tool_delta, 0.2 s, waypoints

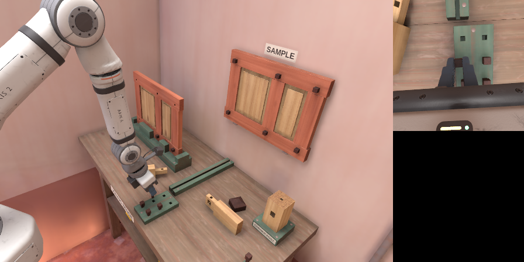R -127 658 655, 26 94 22, 65 0 -76, 13. Base. Camera 1503, 3 52 85, 100 -5 0

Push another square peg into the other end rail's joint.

R522418462497519473487 B500500500
